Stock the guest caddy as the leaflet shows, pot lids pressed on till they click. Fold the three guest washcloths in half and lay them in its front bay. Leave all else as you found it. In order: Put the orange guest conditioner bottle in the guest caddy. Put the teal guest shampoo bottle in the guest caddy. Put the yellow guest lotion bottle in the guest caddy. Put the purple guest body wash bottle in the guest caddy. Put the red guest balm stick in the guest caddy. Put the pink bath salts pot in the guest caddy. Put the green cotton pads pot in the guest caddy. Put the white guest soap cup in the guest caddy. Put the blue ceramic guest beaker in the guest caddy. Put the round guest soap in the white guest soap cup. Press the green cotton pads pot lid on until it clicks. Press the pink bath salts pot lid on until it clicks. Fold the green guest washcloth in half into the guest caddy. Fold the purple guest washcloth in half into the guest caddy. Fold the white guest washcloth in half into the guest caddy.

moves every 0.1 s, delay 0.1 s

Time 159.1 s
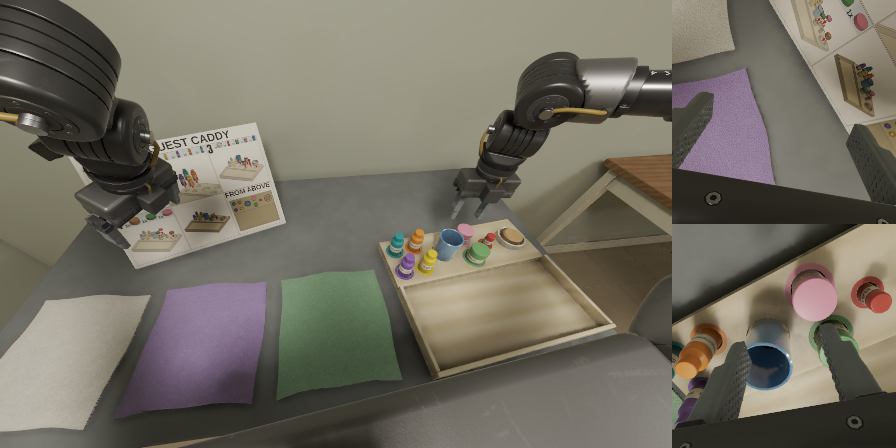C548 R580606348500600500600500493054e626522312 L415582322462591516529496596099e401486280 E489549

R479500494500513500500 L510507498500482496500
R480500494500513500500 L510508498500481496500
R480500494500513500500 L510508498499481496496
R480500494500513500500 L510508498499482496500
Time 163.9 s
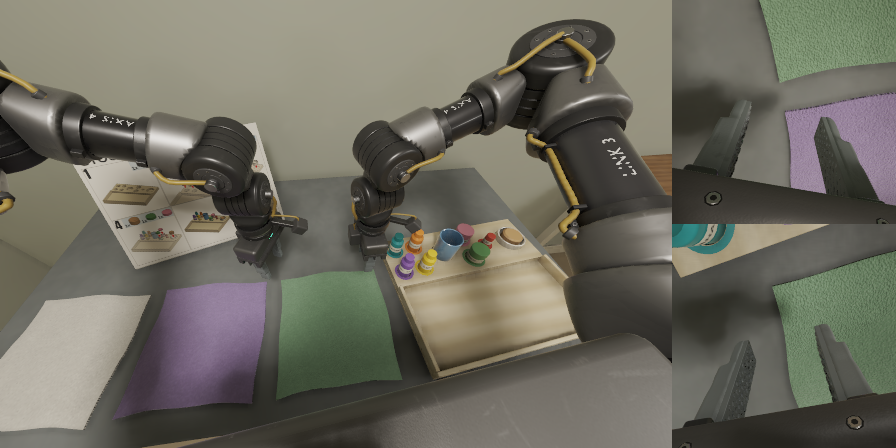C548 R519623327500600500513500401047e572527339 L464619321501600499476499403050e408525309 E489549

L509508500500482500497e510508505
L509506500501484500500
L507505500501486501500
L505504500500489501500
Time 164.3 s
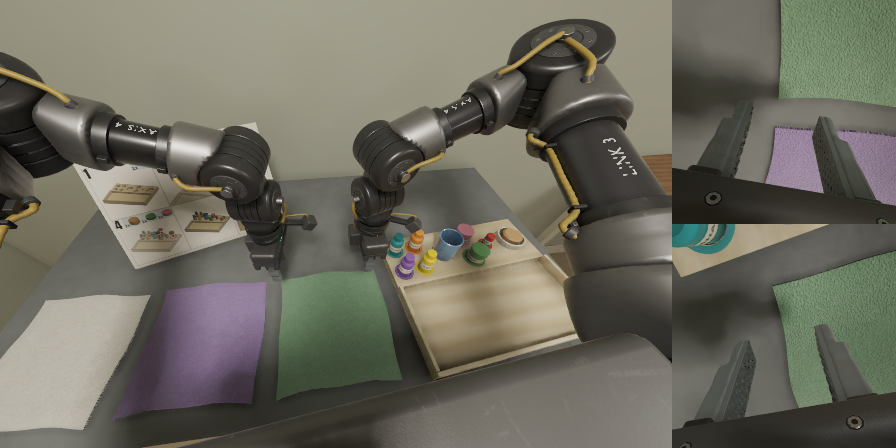C548 R519623327500600500513500401047e572527339 L468622321501600500504500400047e413528311 E489549

L504503500500493500500
hold
hold
hold
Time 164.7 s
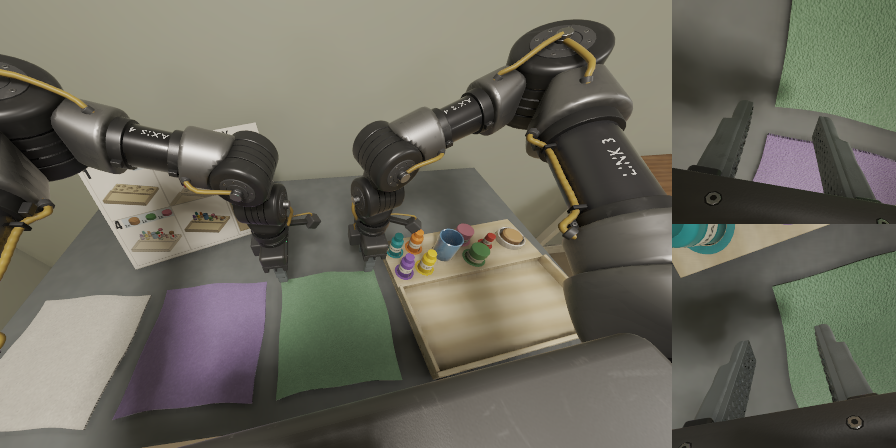C549 R519623327500600500513500401047e572527339 L469623321500600500513500401047e414529312 E489549

B496500500
B484500500
B467500502
B454499508
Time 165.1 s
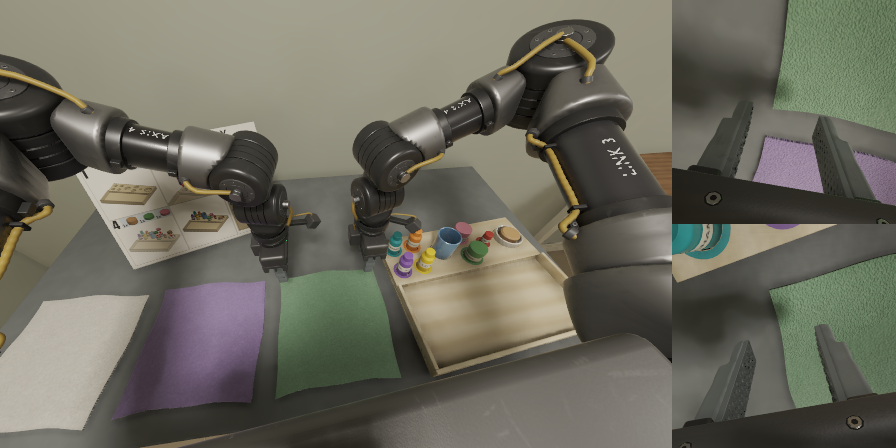C549 R519623326500600499513499401047e573527335 L469624320500600499513499401047e415529308 E489549

B448499510
B449499508
B458499507
B472498506
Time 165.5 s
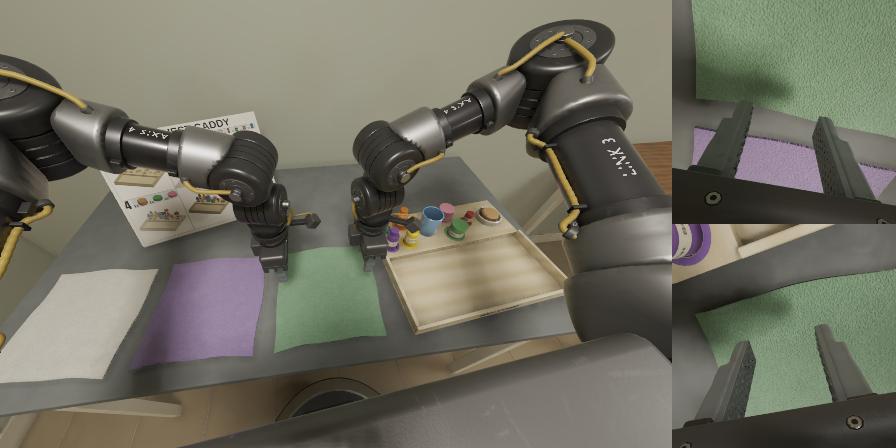C548 R519623328500600501513501401047e572527340 L469623322500600500513500401047e414529314 E489549

hold
hold
hold
hold
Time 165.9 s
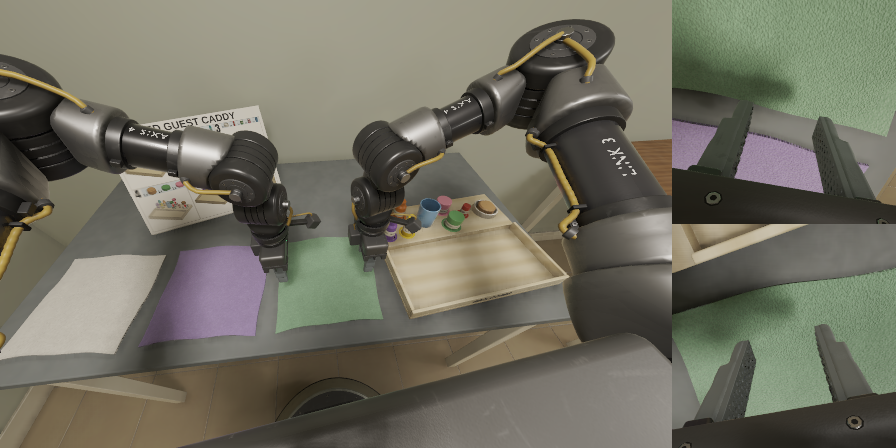C549 R519623327500600500513500401047e572527339 L469623321500600500513500401047e415529312 E489549

hold
hold
hold
hold
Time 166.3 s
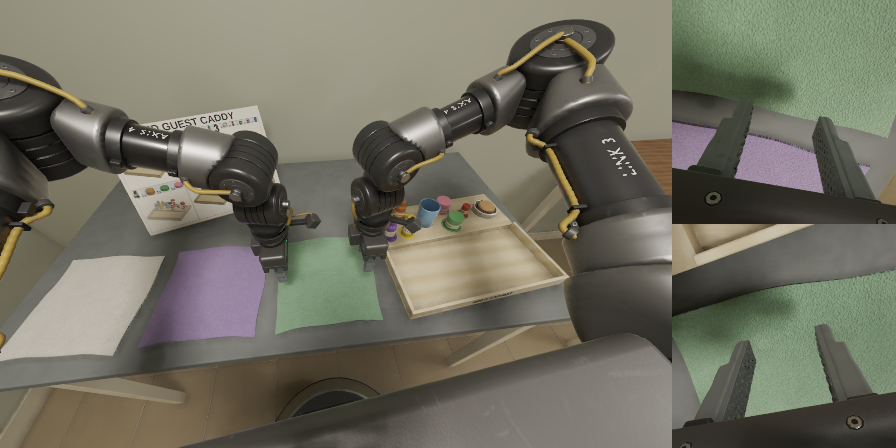C548 R519623327500600500513500401047e572527339 L469623321500600500513500401047e414529312 E489549

hold
hold
R500502499 L500502499 B500500500
R500506499 L500506499
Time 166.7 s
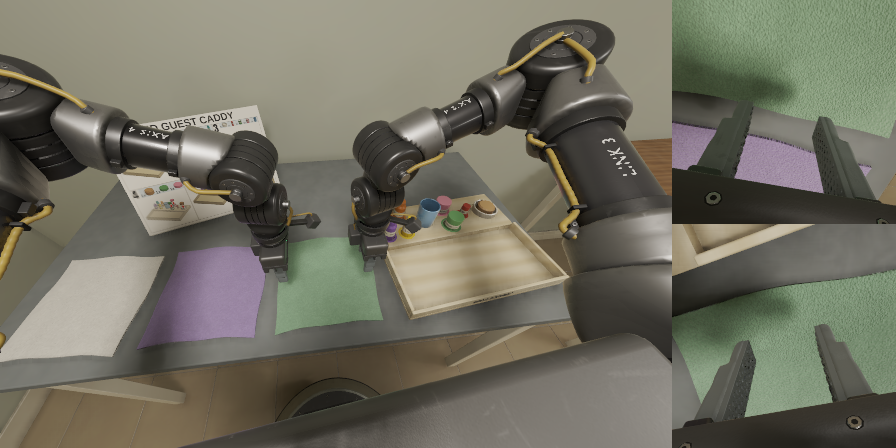C548 R519623327500600500513500401047e572527339 L469623321500600500513500401047e414529312 E489549

R500512500 L500512499
R500516500 L501515499
R501519499 L501519499
R501521499 L500521499
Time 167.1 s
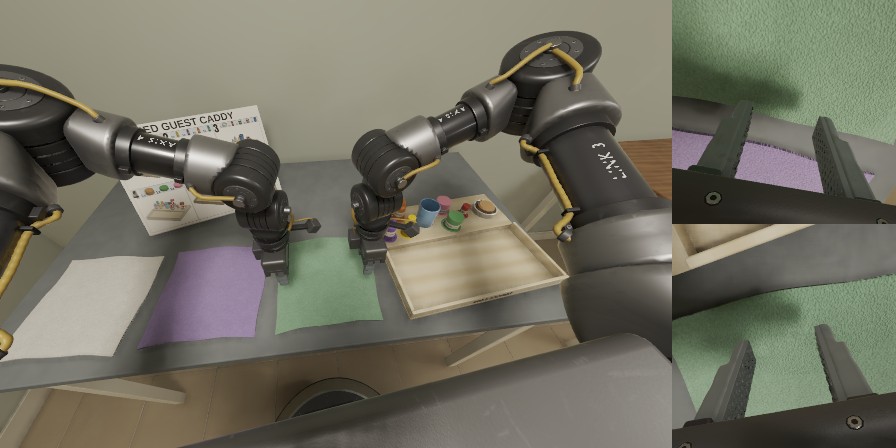C549 R519628327500600500513500401047e571532340 L469628321500600500513500401047e415534313 E489549

R500521499 L500521498
R500518499 L500518499
R500513499 L500513499
R500508499 L500508499
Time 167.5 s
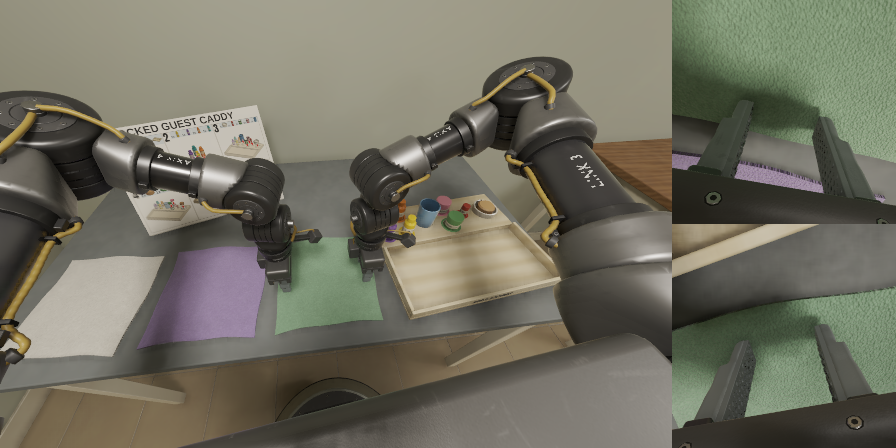C549 R519636326500600500513500401047e570538341 L469636320500600500513500401047e416540314 E489549

R500504499 L501504499
R500501500
L500500500500500500497
L500500500500500500496
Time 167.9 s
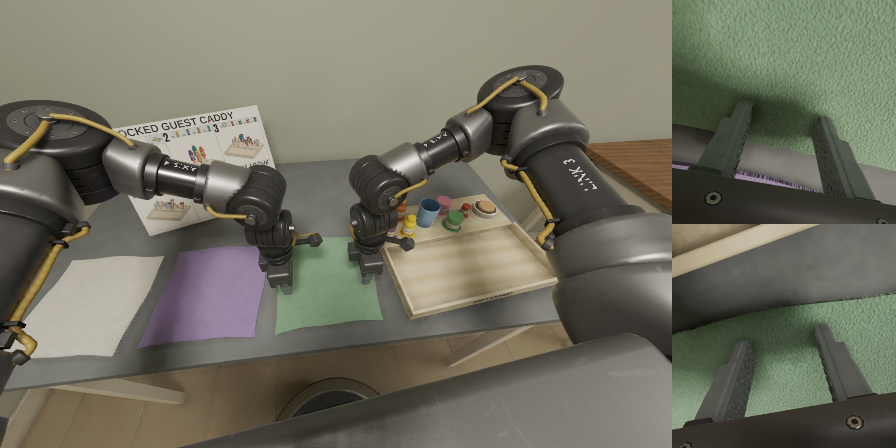C548 R519638327500600500513500401047e570539342 L470638320500600500513500401047e416541315 E489549

L500500500500500500508
L500500500500500500503
hold
hold
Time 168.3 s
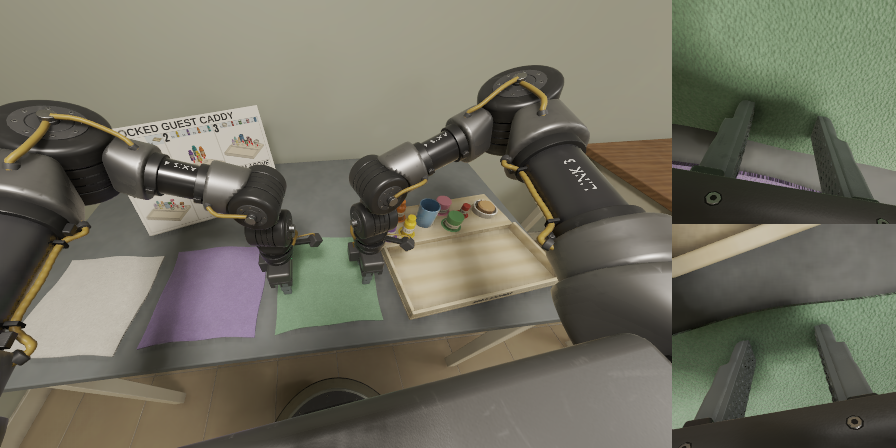C548 R519638327500600500513500401047e570539342 L470638320500600500513500401046e416541315 E489549

R500501500
R500502500 L500501500
L500502500
R500502500500500500497 L500503500
R500502500500500500509 L500503500
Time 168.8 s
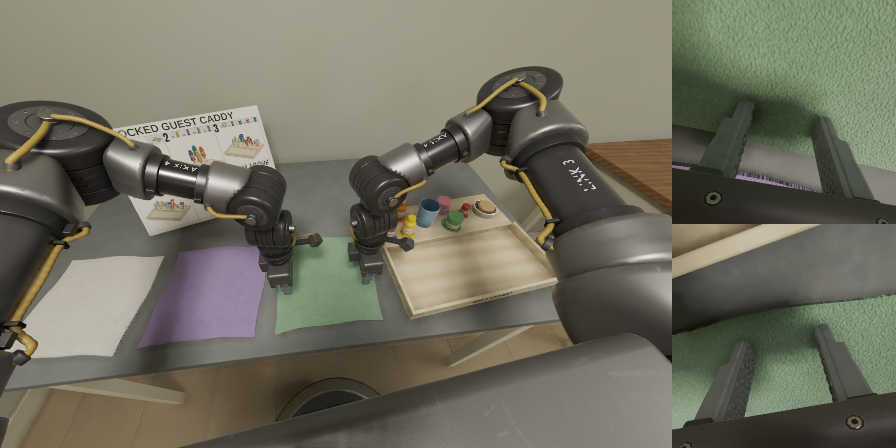C548 R519638327500600500513500401047e570540342 L470638320500600500513500401046e416541315 E489549

hold
R500502500
hold
R500502500500500500493 L500502500500500500492
hold
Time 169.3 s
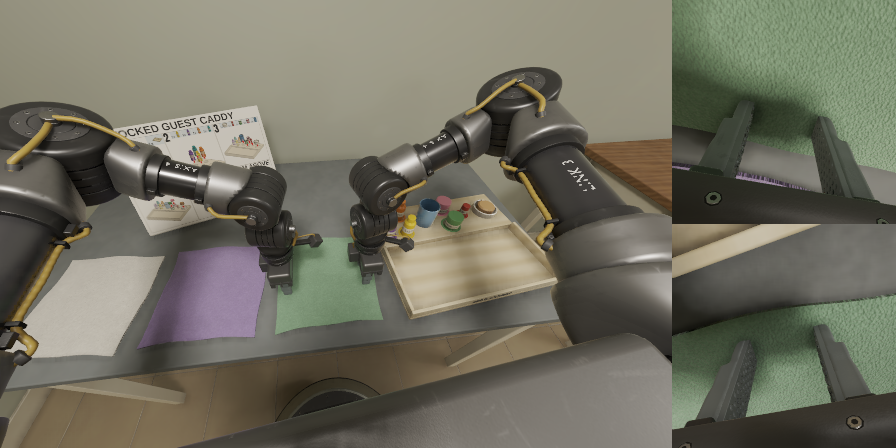C548 R519639327500600500513500401046e570540342 L470638320500600500513500401046e416541315 E489549

L500503500
R500503500 L500503500500500500504
L500502500
R500502500
R500502500500500500496 L500503500500500500496
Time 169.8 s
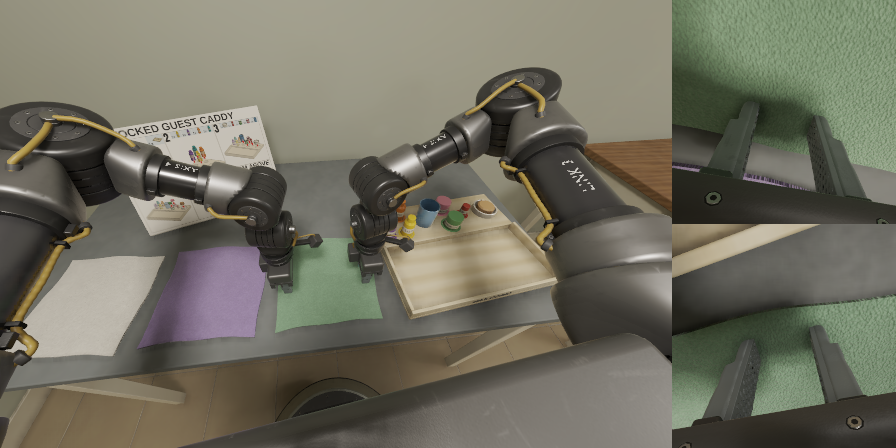C548 R519639327500600500513500401039e570540342 L470638320500600500513500401040e416541315 E489549

hold
R500500500 L500500500500500500490
hold
R500501501 L500501501500500500509
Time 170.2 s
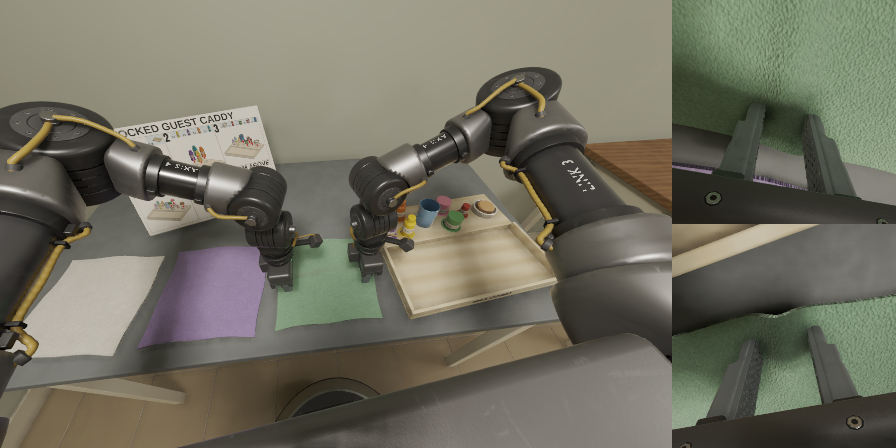C548 R519638326500600500513500401036e570540342 L470638320500600501513501401028e416541315 E489549

hold
hold
hold
L500498500
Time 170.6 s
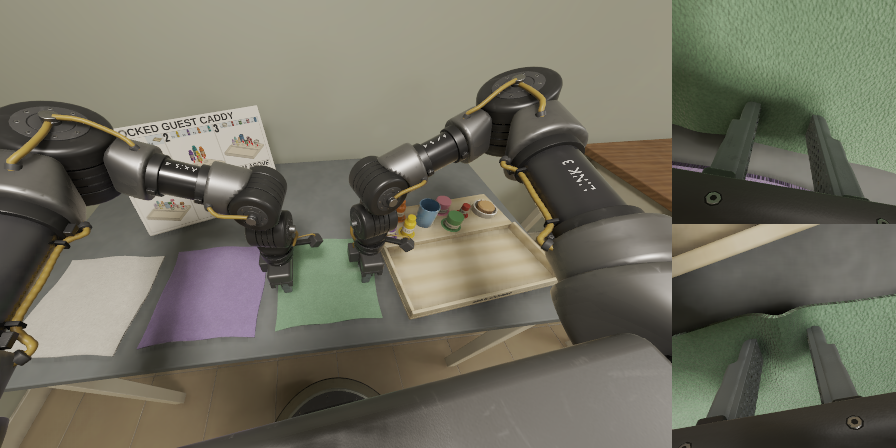C548 R519638326500600500513500401036e570540342 L470638320500600501513501401037e416541315 E489549

L500495500500500500525
L500493500
L499493500
hold
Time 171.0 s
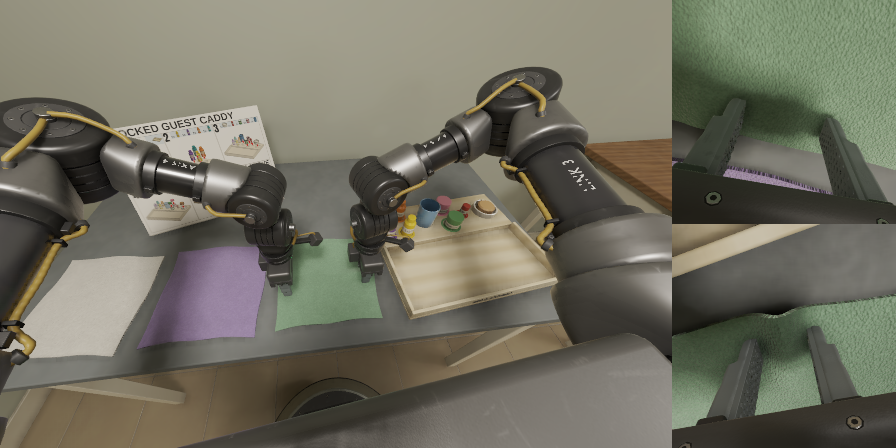C548 R519638326500600500513500401036e570540342 L470636320500600501513501401062e416539314 E489549

L500499500
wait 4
R500502500
hold
R500502501
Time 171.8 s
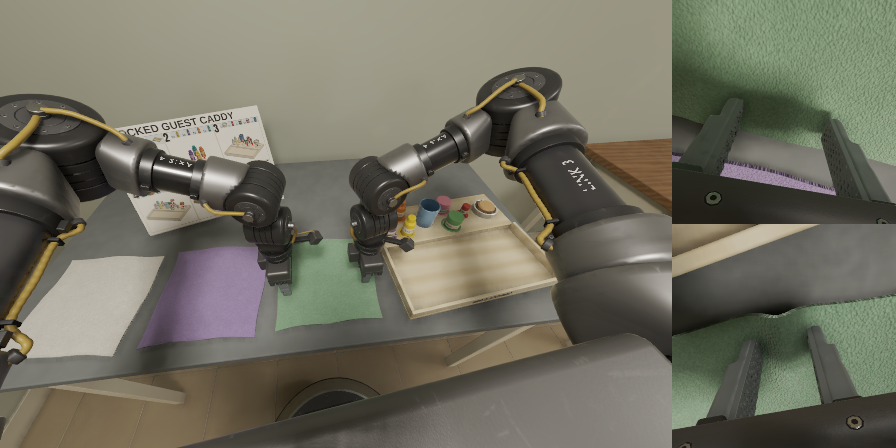C548 R519639327500600500513500401036e570540342 L470636320500600501513501401062e416539314 E489549

hold
hold
R500503501
hold
R500502501500500500493
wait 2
R500503500
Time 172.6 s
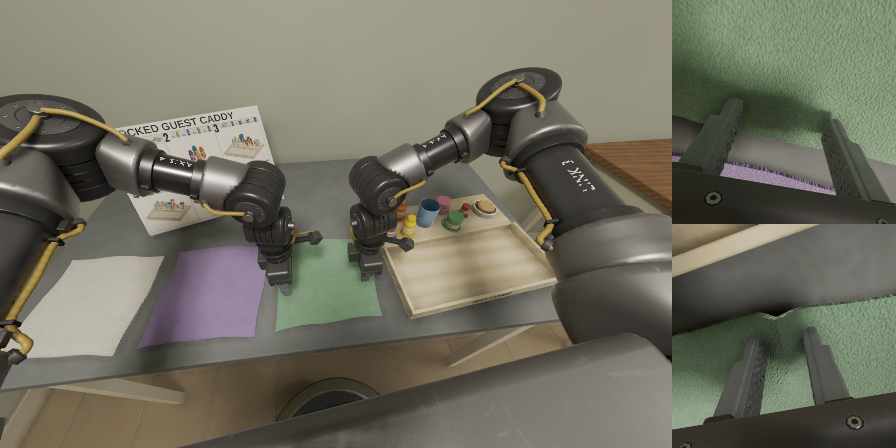C548 R519639327500600500513500401029e570540342 L470636320500600501513501401062e416539314 E489549

R500503500500500500496
hold
R500502500
hold
R500503500500500500494
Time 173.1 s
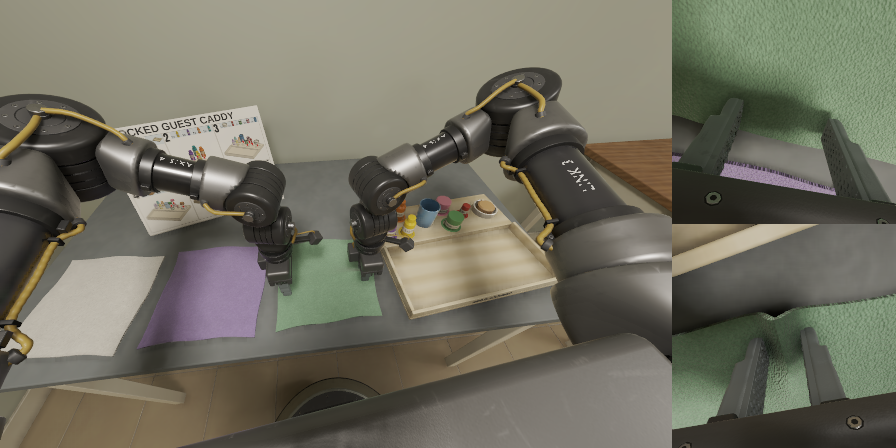C548 R519639327500600500513500401026e570540342 L470636320500600501513501401062e416539314 E489549

hold
hold
hold
R500502500500500500495
hold
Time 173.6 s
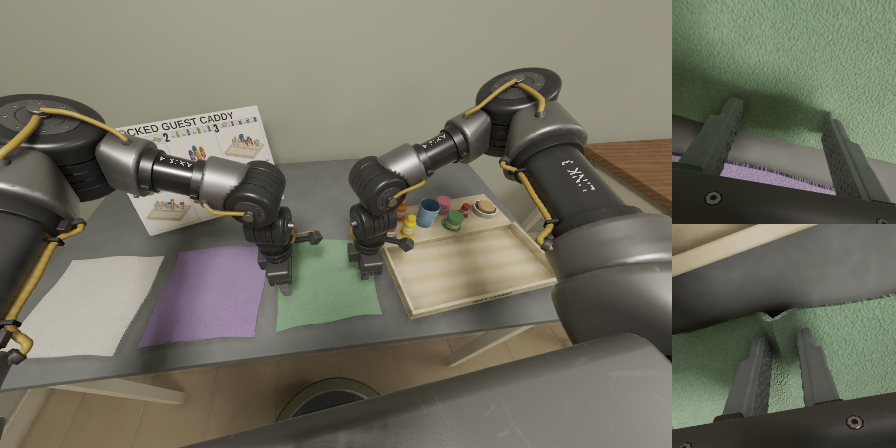C548 R519639327500600500513500401021e570540342 L470636320500600501513501401062e416539314 E489549

R500503500
hold
R500503500500500500495
hold
R501502500
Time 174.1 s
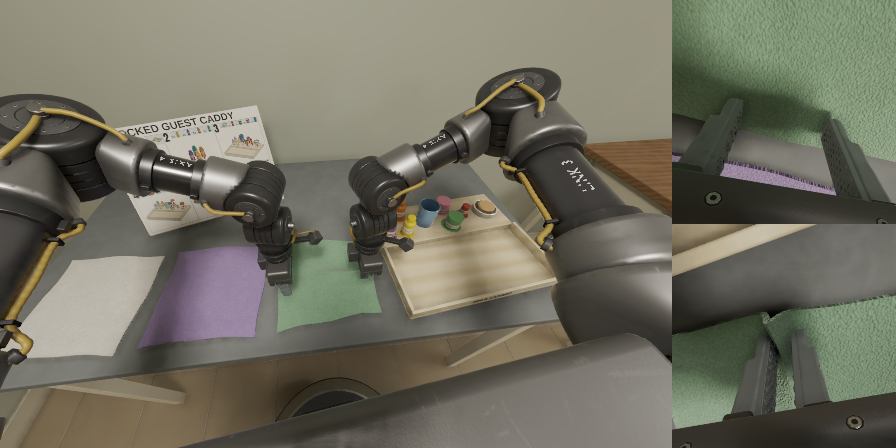C548 R519639327500600500513500401013e570540342 L470636320500600501513501401062e416539314 E489549

hold
R500503500500500500496
hold
hold
hold
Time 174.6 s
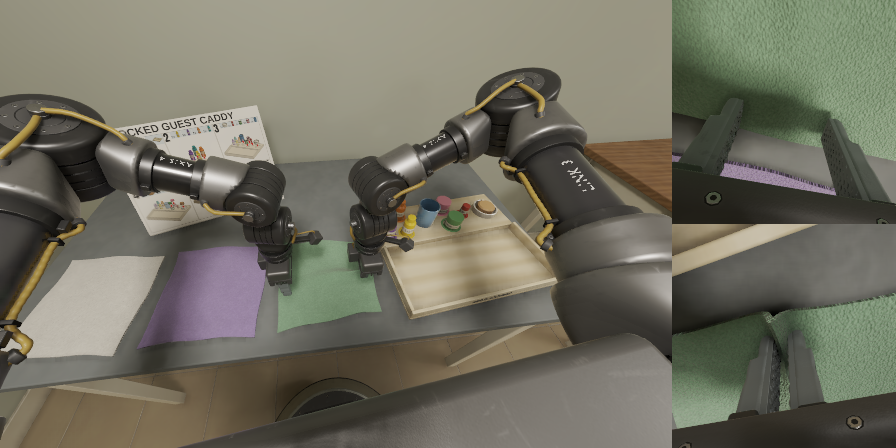C548 R519639327500600500513500401008e570540342 L470636320500600501513501401062e416539314 E489549

R500503500500500500497
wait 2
R500502500
hold
R500503500500500500490
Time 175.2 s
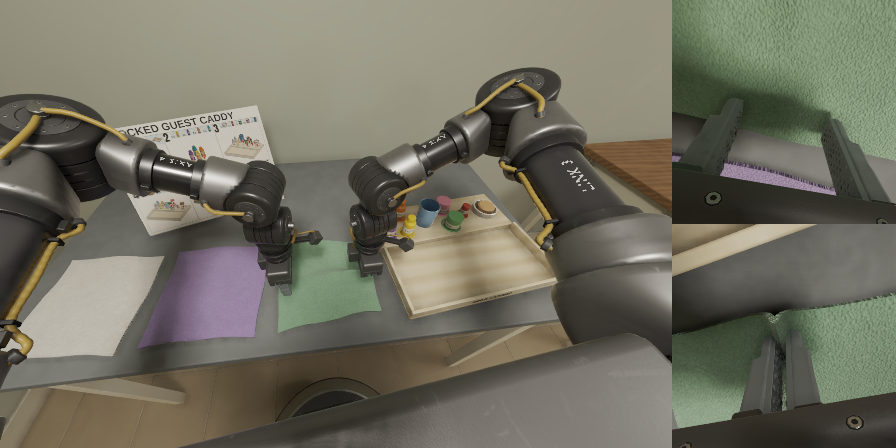C548 R519639327500600500513500401005e570540342 L470636320500600501513501401062e416539314 E489549

hold
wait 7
L501502501500500500497
L501503502499500500494
L501504502
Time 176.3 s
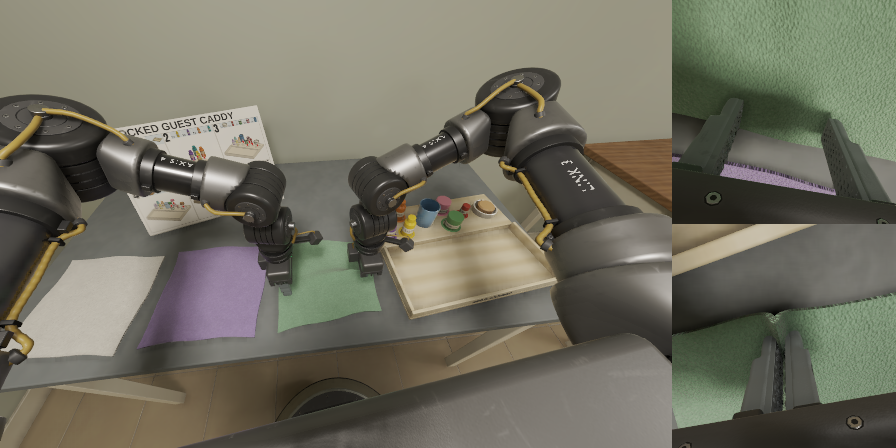C548 R519639327500600500513500401005e570540342 L470636320500600500512500401056e416540315 E489549

L501505502500500500496
L501505502500500500500
L501504502
hold
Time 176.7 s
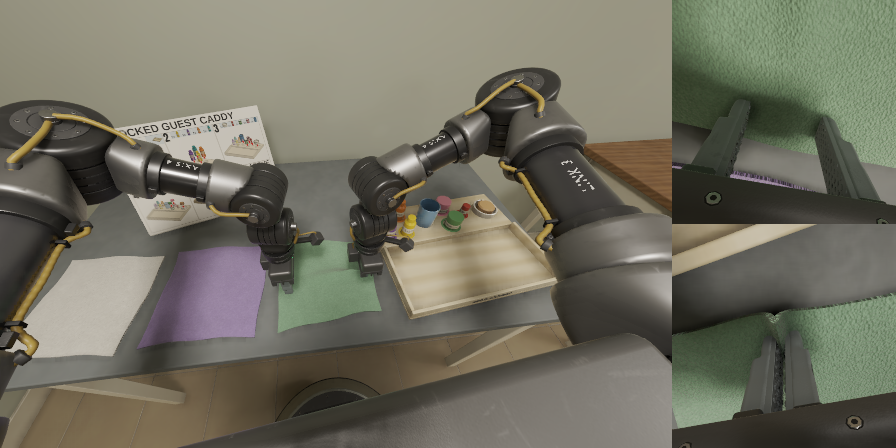C548 R519639327500600500513500401005e570540342 L470638321500600500513500401052e417541315 E489549

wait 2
L500501501
L500503501
L500504500
L500504500
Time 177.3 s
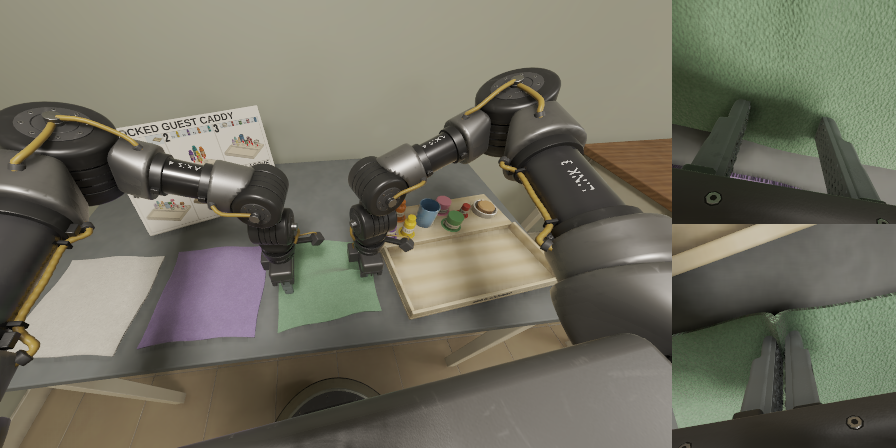C548 R519639327500600501513500401005e570540342 L470638321500600500513500401052e417542315 E489549

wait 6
L501504501500500500493
hold
hold
L500503500
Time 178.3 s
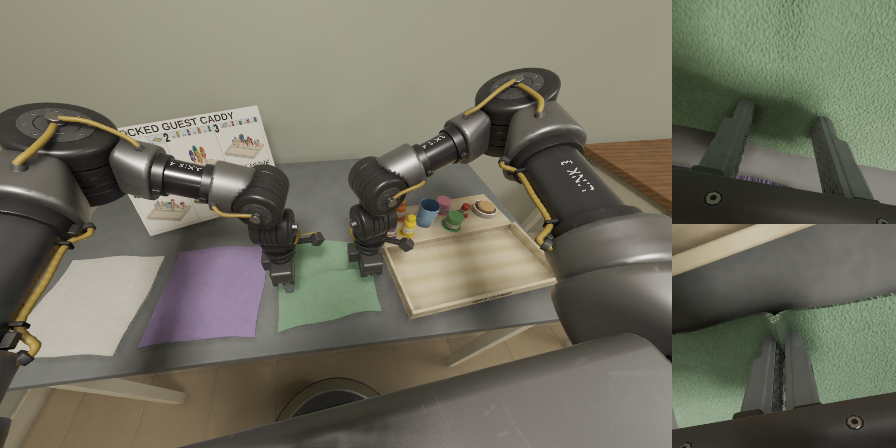C548 R519639327500600501513501401005e570540342 L470639321500600500513500401046e417542315 E489549

L500503500500500499495
hold
L500504500
hold
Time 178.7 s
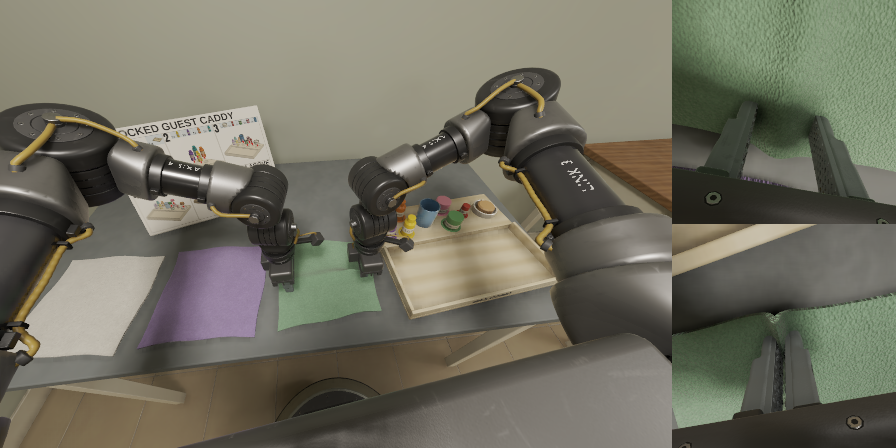C548 R519639327500600501513501401005e570540342 L470639321500600500513500401042e416542315 E489549

L500504500499500500494
hold
L500503500
hold
L500504500500500500495
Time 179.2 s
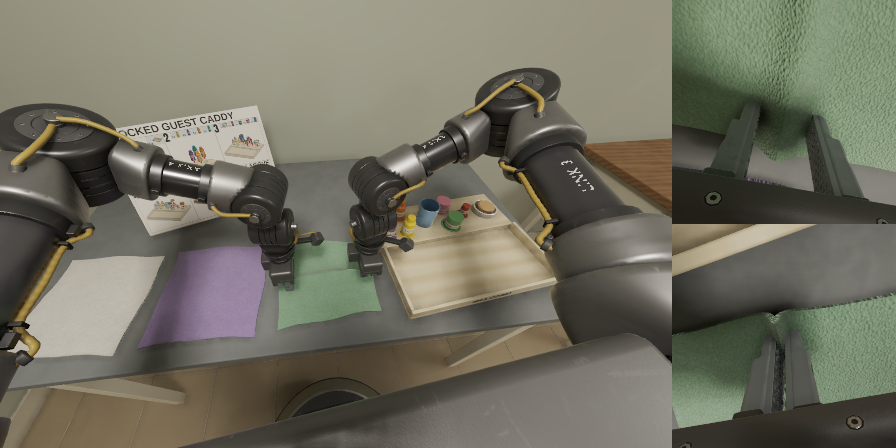C548 R519639327500600501513501401005e570540342 L470638321500600500513500401036e416542315 E489549

hold
hold
hold
L500504500500500500494
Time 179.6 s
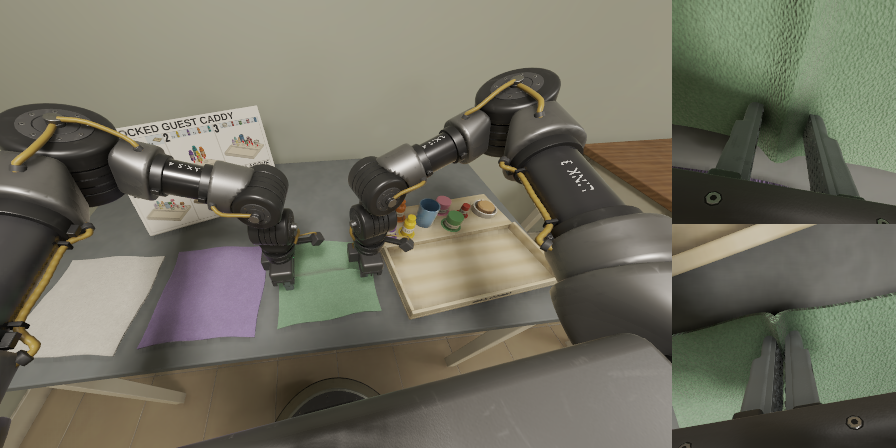C548 R519639327500600501513501401005e569540342 L470639321500600500513500401033e416542315 E489549

hold
hold
hold
L500504500499500500494
hold
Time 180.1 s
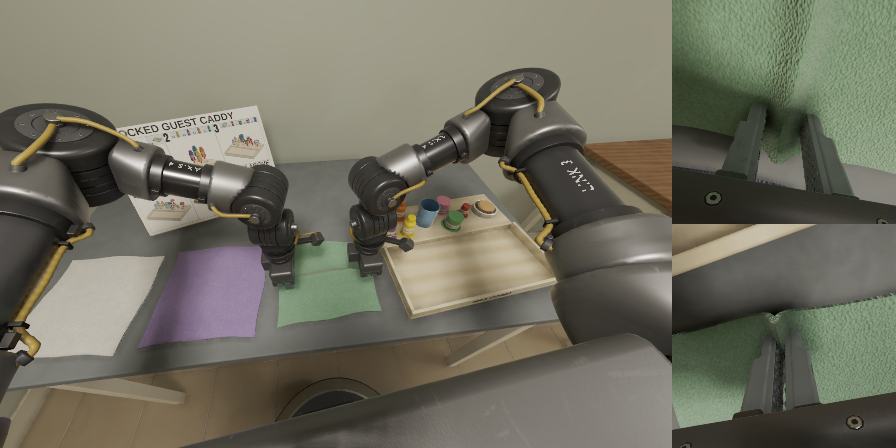C548 R519639327500600501513501401005e569540342 L470639322500600500513500401028e417542315 E489549

hold
hold
L500504500500500500494
hold
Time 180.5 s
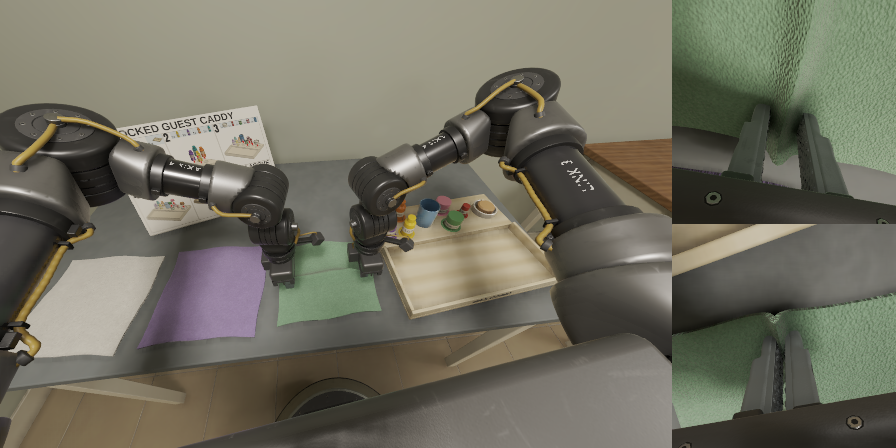C548 R519639327500600501513501401005e569540342 L471639322500600500513500401018e417542315 E489549

hold
hold
L499503500499500500494
hold
L499504500
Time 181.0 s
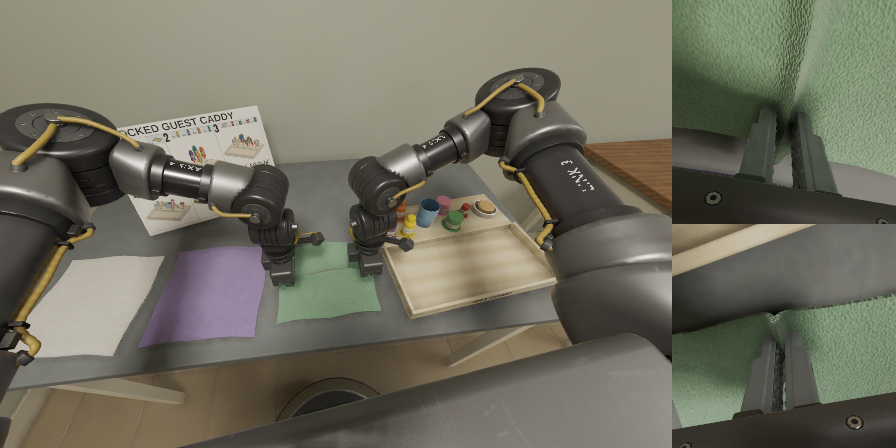C548 R519639327500600501513501401005e569540342 L470638322500600500513500401013e417542315 E489549

hold
L499504499500500500496
hold
hold
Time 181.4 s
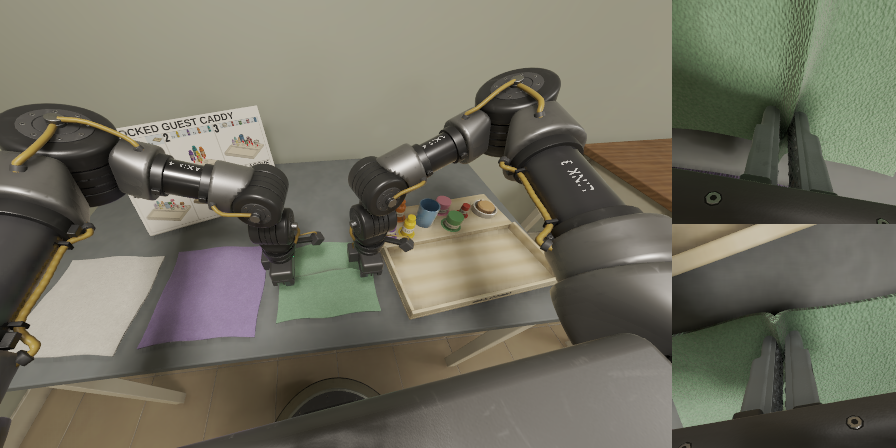C548 R519639327500600501513500401005e569540342 L470639322500600500513500401009e416542315 E489549

hold
L500504500500500500497
hold
hold
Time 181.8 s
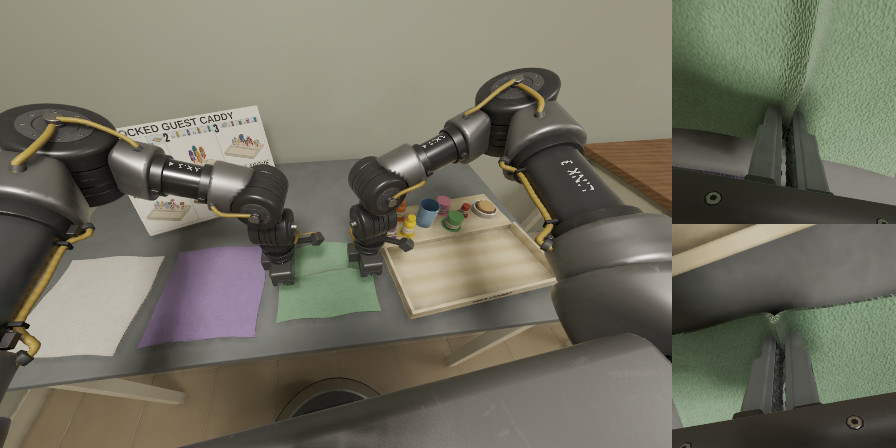C548 R519639327500600501513501401005e570540342 L471639322500600501513500401005e416542315 E489549

hold
hold
L499504499499500500490
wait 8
R501500500 L500501499
R501496500 L500497499
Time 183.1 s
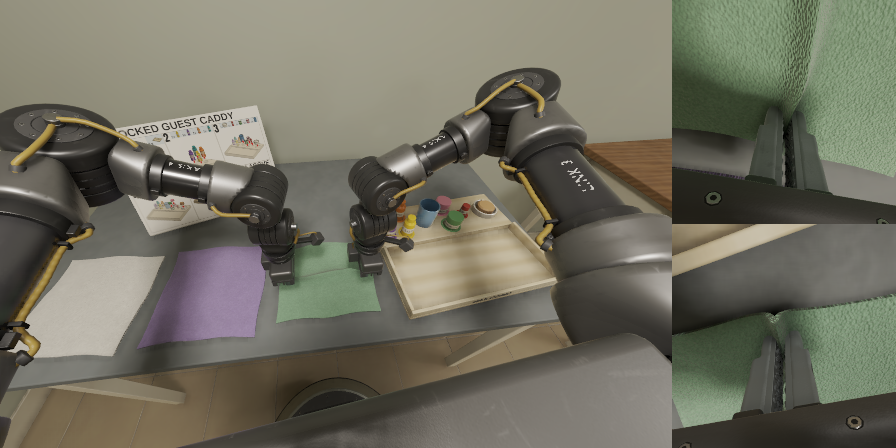C548 R519639327500600501513500401005e570540342 L470638322500600500513500401005e416542315 E489549

R500491500 L499492500
R500485500 L499486500
R500480499500501500500 L500480499
R500477499 L501478499
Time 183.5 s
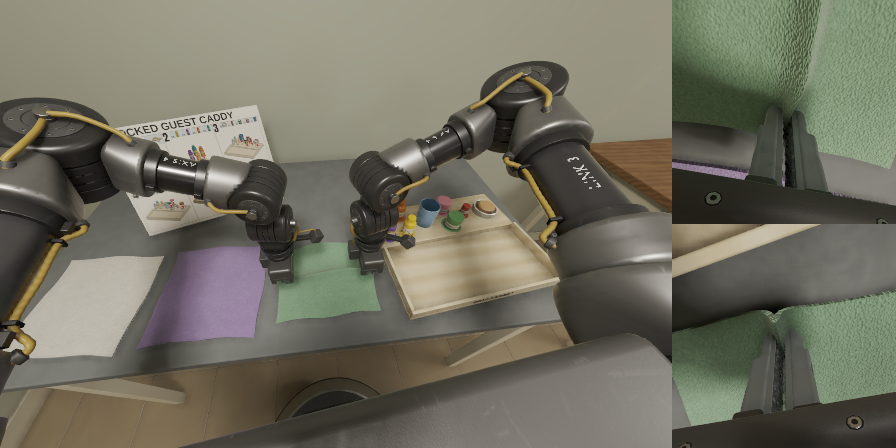C549 R519635326500600500513500401005e570537341 L470635321500600500513500401005e416540314 E489549

R500476500 L500477500
R500477500 L500477500500501501500
R500477500 L500476500
R501477500 L500476500e500479495
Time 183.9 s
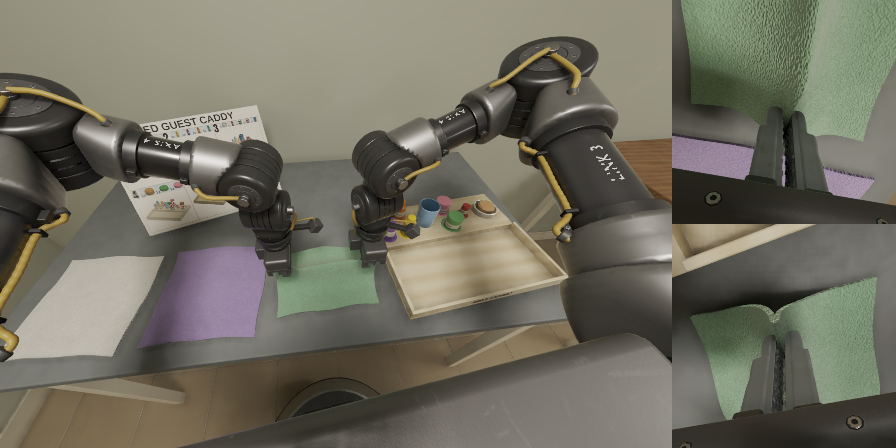C549 R519625326500600500512500401005e572530340 L470626321500600500512500401005e415533313 E489549

R501476500 L500476500e500474493
R500477500499501500500 L500477500e502472492
R500477500 L500477500e501474491
R500476500 L500476500e499478492
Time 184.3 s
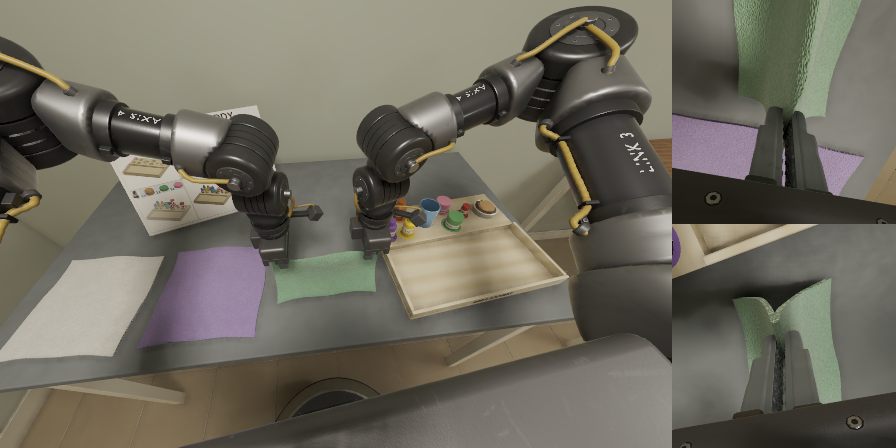C548 R519615327500600500511500401005e575521337 L470615321500600500512500401005e416520309 E489549

R500476500 L500476500e498482492
R500477500 L500477500500501500500e498483493
R500480500 L499480500
R500482500 L499482500
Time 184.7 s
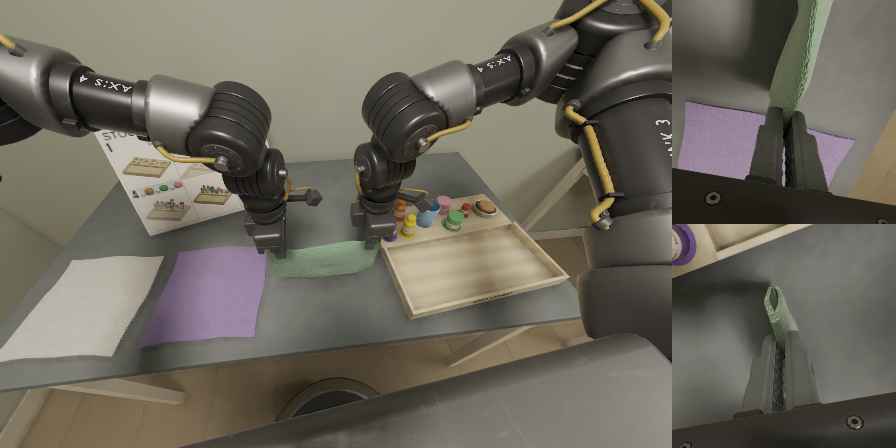C548 R519606327500600500511500401005e576516334 L470606321500600500511500401005e415515307 E489549

R500487500500501500500 L500487500
R500491500 L500491500
hold
hold
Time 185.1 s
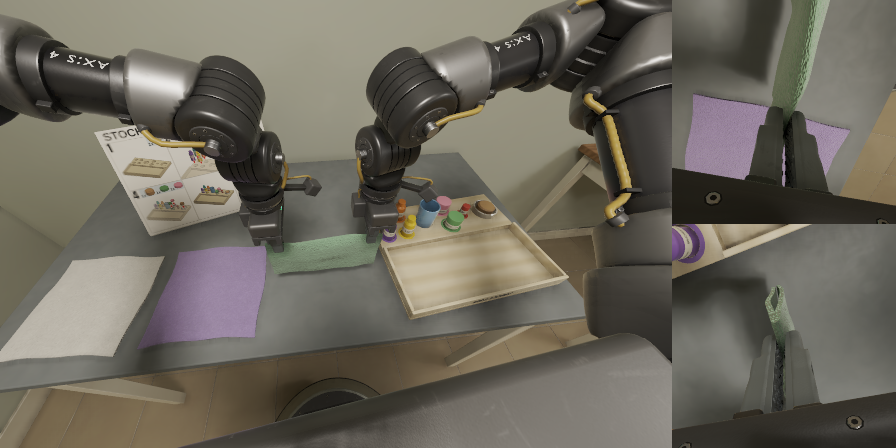C548 R519600327500600500510500401005e577512332 L470600321500600500511500401005e415511305 E489549

hold
hold
hold
hold
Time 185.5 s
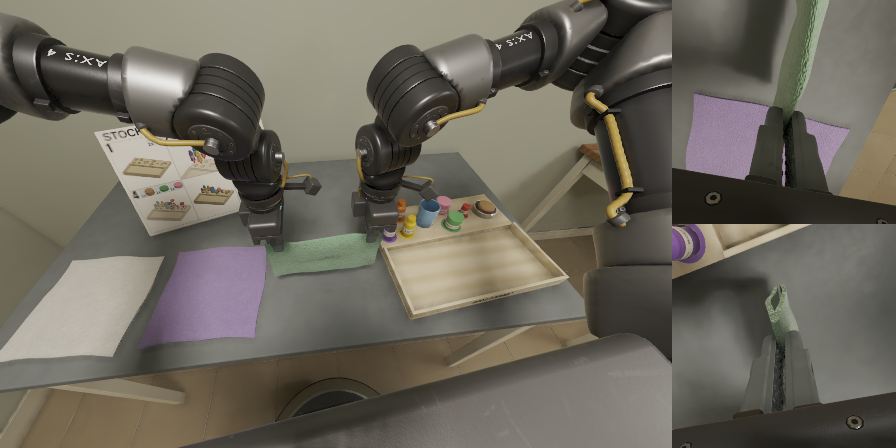C549 R519600327500600500510500401005e577512332 L470601321500600500511500401005e415511305 E489549

hold
hold
hold
hold
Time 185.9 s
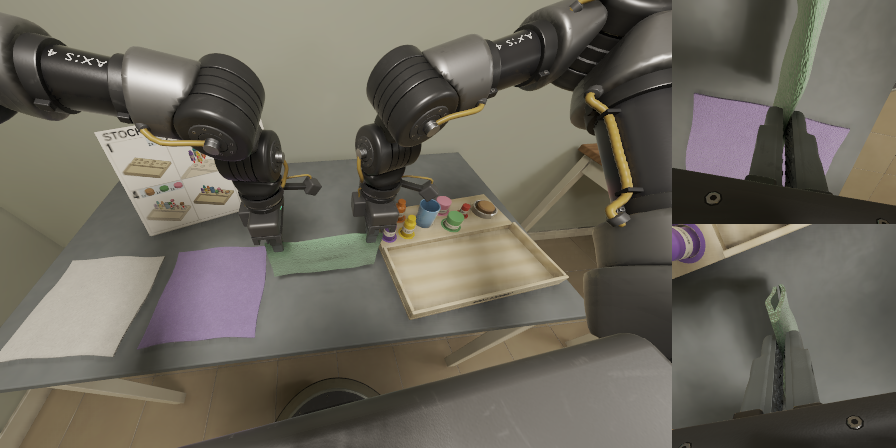C548 R519600327500600500510500401005e577512332 L470601321500600500511500401005e415511305 E489549

hold
hold
hold
hold
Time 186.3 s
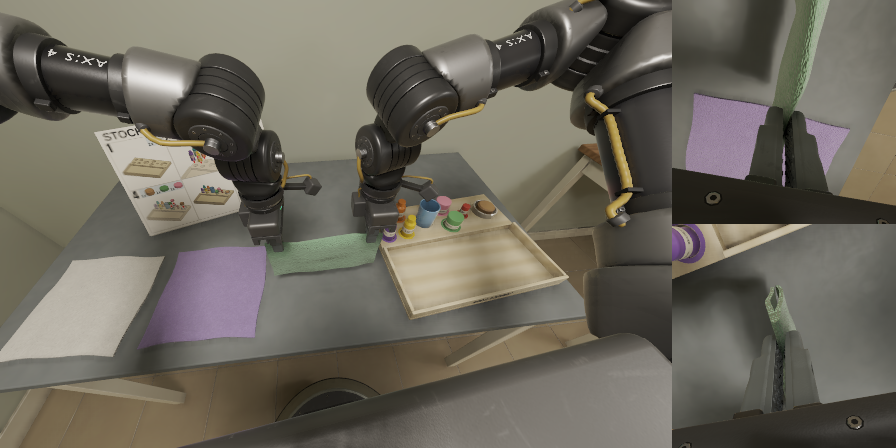C548 R519600327500600500510500401005e577512332 L470601321500600500511500401005e415511305 E489549

hold
hold
hold
hold
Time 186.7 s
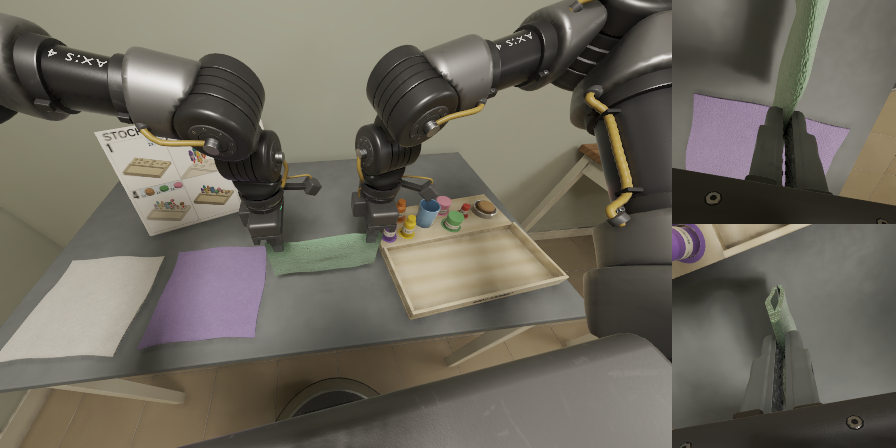C548 R519600327500600500510500401005e577512332 L470601321500600500511500401005e415511305 E489549

hold
B500500498
B500500489
B500500475
B500500459
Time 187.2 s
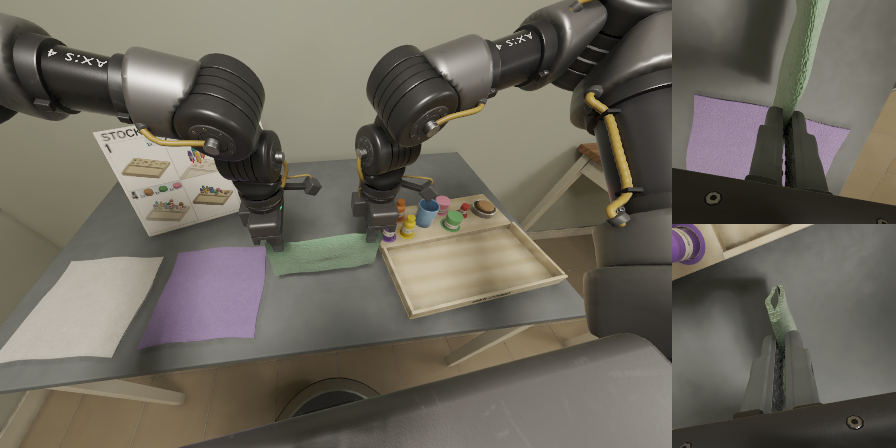C548 R519600327500600500510500401005e579512332 L470601321500600500511500401005e416511306 E489549

R503500500 L503499500 B500500447
B500500437
B500500429
L500500500500501500500 B500500425
